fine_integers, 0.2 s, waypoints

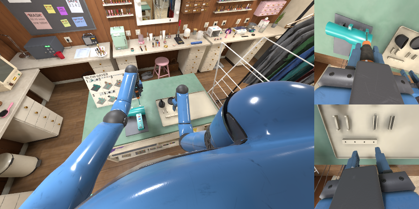R 441 -370 122, 0 0 -100, 0 -100 0, 42. L 628 -108 225, 0 0 -100, -4 -100 0, 30. Base. Camera 95 -30 860, 50 -23 -83, -42 -91 0
44086,-37027,12175,31404,15,4,4248,62798,-10850,22451,-31381,661,33,2996,0,0,0

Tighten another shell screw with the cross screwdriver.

44073,-37024,12180,31405,16,6,4248,62689,-10685,22413,-30643,-6818,46,35,14,13,1
